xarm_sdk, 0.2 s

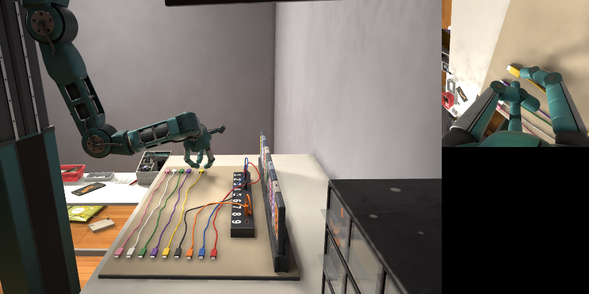R 411 245 51, -4 45 -89, 8 -89 -45, 27, tips 0 30 106, 15 9 152, -15 9 153. Base. Camera 759 -858 436, -23 93 -27, 97 24 -3
arm.set_servo_cartesian([410.9, 244.5, 51.1, -153.1, -0.2, 4.8])
arm.set_gripper_position(154)
arm.move_thumb(0.0, 29.5, 106.3)
arm.move_index(15.5, 8.9, 152.1)
arm.move_middle(-15.3, 8.8, 152.5)
base.move(0.0, 0.0, 0.0)

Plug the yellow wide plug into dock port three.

arm.set_servo_cartesian([410.2, 245.5, 50.2, -153.1, -0.2, 5.3])
arm.set_gripper_position(116)
arm.move_thumb(0.0, 5.5, 124.8)
arm.move_index(18.5, 10.4, 140.1)
arm.move_middle(-18.3, 10.3, 140.5)
base.move(-0.1, 0.0, 0.0)
